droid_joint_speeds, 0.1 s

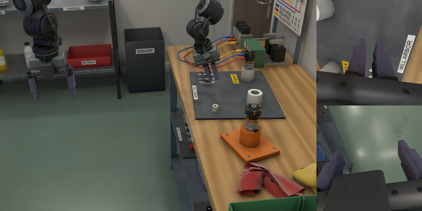R joints 77 12 -98 67 -75 -8 146, 530 -64 253, 0 0 -100, 0 -100 0, 94. L joints -31 56 -7 106 -49 -57 -114, 226 487 113, 4 33 -94, -25 -91 -33, 17. Torso joints 713. Base. Camera 1476 160 764, -85 7 -52, 10 99 -3

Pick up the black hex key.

[0.00, 0.01, 0.00, 0.01, 0.00, 0.00, 0.00, 0.00, -0.50, 0.37, -0.90, 0.26, 1.88, -0.35, -0.32, 0.82, 0.000, 0.000, 0.000, 0.00]
